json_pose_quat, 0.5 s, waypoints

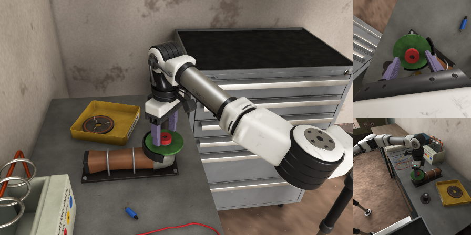R 798 -159 119, 0 0 -100, 63 77 0, 66. Base. Camera 862 466 625, -12 -80 -58, -99 12 4
{"arm": {"position": [0.798, -0.159, 0.119], "rotation": [0.001, -0.336, -0.942, 0.000], "gripper": 0.066}, "base": [0.000, 0.000, 0.000]}

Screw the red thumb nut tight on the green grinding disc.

{"arm": {"position": [0.756, -0.147, 0.188], "rotation": [-0.097, -0.325, -0.941, -0.008], "gripper": 0.069}}
